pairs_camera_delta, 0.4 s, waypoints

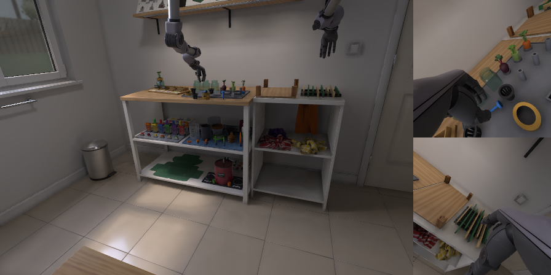R 668 -468 1267, 6 93 37, 39 -36 85, 96, tips 15 -12 123, 26 105 124, 5 106 125, -16 106 122, -40 102 103. L -39 -450 1739, 10 90 42, -61 39 -69, 22, tips 15 -28 124, 22 -65 125, 5 -65 125, -11 -40 66, -27 -38 59. Base. Camera 1206, -6 -93 -37

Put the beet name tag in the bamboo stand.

R: position x=+0 y=+0 z=+0 | L: position x=+0 y=+0 z=+0 grip=+1 thumb thumb_x=+0 thumb_y=+0 thumb_z=+0 index index_x=+0 index_y=+0 index_z=+0 middle middle_x=+0 middle_y=-1 middle_z=+0 ring ring_x=+0 ring_y=+0 ring_z=+0 little little_x=+0 little_y=+0 little_z=+0 | base forward=-23 left=-99 turn_left=+0.0
